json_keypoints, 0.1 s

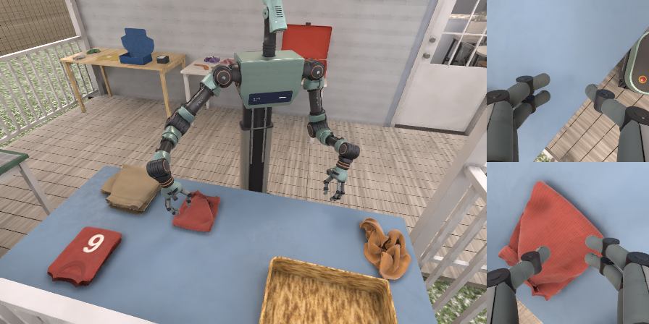R 459 -499 893, 6 28 -96, 30 -92 -25, 42, tips 0 -30 145, 12 29 147, -12 29 147. L 512 208 875, 24 -35 -91, -97 -16 -20, 42, tips 0 30 145, 12 -29 147, -12 -29 147. Base. Camera 1327 -425 1761, -78 19 -59, 22 97 1
{"right": {"points": [451.6, -533.2, 1008.3, 449.9, -470.9, 901.2, 468.3, -527.7, 885.7], "thumb": [0.0, -29.9, 145.4], "index": [11.5, 29.0, 146.6], "middle": [-11.5, 28.6, 146.7]}, "left": {"points": [483.2, 249.1, 983.8, 482.3, 202.6, 868.9, 542.2, 212.6, 881.1], "thumb": [0.0, 29.9, 145.4], "index": [11.5, -29.2, 146.9], "middle": [-11.5, -29.1, 146.7]}, "base": [0.0, 0.0, 0.000]}

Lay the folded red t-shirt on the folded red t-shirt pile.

{"right": {"points": [451.0, -542.5, 1006.5, 446.8, -477.5, 901.1, 474.0, -531.0, 885.3], "thumb": [0.0, -30.1, 145.4], "index": [11.5, 29.5, 146.7], "middle": [-11.5, 29.1, 146.8]}, "left": {"points": [492.0, 233.7, 982.6, 485.7, 183.8, 869.4, 546.1, 192.5, 879.1], "thumb": [0.0, 30.0, 145.4], "index": [11.5, -29.3, 146.8], "middle": [-11.5, -29.2, 146.6]}, "base": [0.1, 0.0, 0.000]}
